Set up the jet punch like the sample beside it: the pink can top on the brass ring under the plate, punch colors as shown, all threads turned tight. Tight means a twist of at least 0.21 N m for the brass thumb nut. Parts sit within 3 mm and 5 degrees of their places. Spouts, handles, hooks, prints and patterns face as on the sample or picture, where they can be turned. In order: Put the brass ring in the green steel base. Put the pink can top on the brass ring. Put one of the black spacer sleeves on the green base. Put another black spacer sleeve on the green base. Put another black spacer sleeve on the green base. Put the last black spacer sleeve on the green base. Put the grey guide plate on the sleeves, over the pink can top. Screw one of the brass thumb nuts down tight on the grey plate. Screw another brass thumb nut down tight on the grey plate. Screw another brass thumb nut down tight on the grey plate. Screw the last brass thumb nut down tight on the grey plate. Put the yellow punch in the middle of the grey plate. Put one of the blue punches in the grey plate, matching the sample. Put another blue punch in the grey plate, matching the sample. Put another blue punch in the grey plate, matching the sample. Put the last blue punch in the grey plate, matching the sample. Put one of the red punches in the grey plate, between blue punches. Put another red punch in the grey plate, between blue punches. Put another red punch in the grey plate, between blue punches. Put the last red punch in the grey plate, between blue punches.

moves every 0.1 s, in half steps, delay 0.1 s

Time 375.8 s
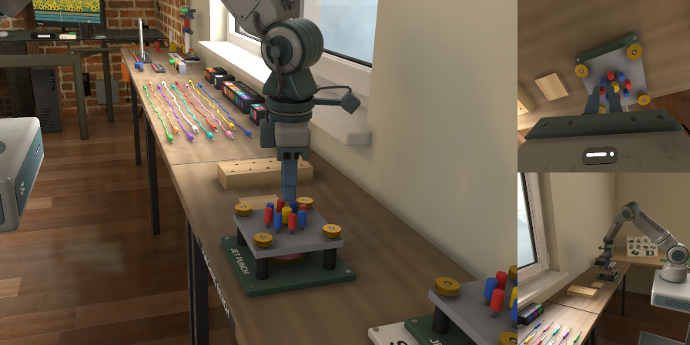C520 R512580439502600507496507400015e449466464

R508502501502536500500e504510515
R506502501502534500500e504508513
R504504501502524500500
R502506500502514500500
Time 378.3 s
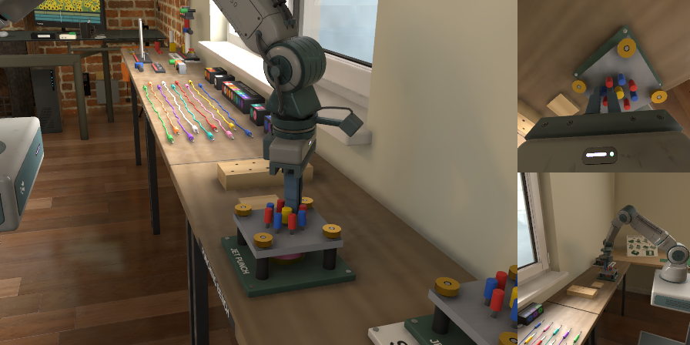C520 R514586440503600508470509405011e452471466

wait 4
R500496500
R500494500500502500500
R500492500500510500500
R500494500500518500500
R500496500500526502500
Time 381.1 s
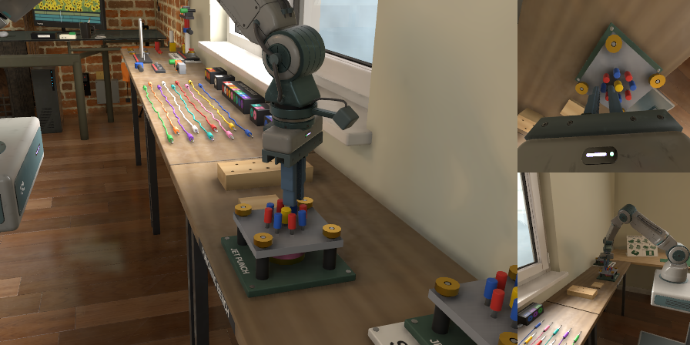C520 R514582439504600507449508415015e450469468

R500494500500472498500e497494493
R498496500500476498500
R500500502500486500500
R500500500
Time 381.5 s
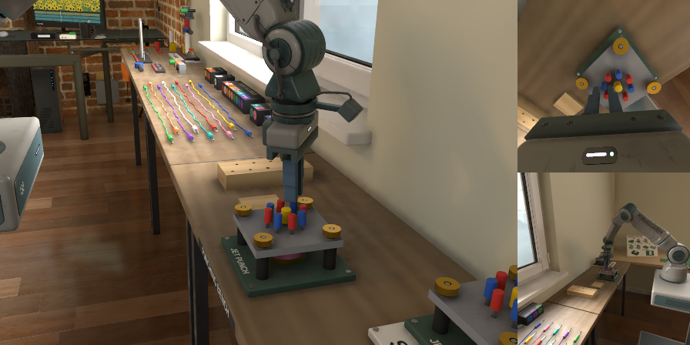C520 R513581440504600508466509406015e449468467

hold
hold
R501486494
R504472488498500502500
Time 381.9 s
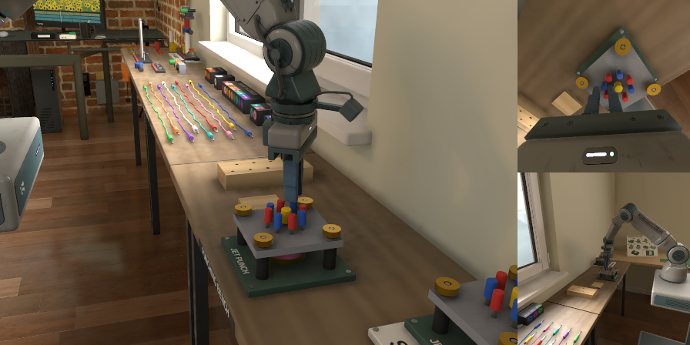C520 R514580439503600508467509406015e449467467

R508458477493500503500
R511452469489500502540
R513454470491500503540
R510464473493500505540
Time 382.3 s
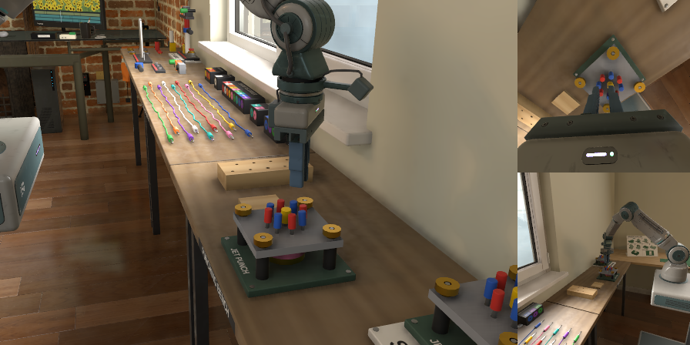C520 R516570434501600502467503406047e448466467

R507482483495500503533
hold
hold
hold
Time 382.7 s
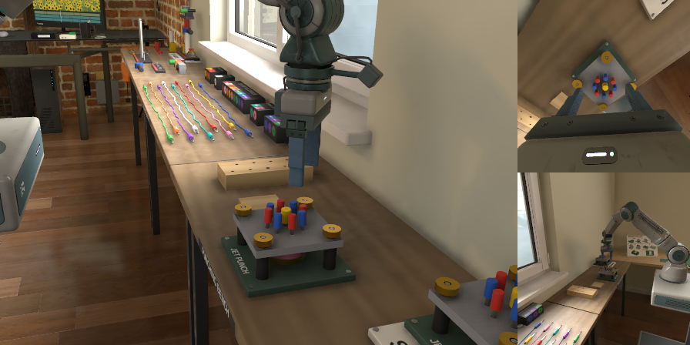C520 R517568431500600500467500406080e448466466

hold
hold
hold
hold
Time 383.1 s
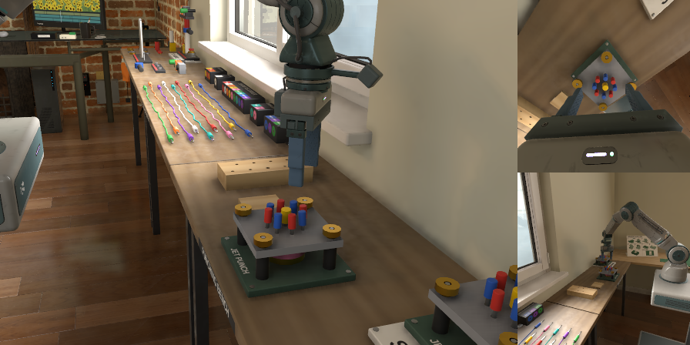C520 R517568432500600500467500406080e448466466

hold
hold
hold
hold
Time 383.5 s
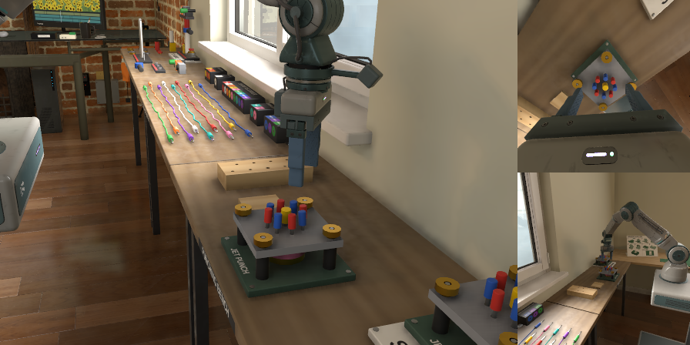C520 R517568432500600500467500406080e448466466

done
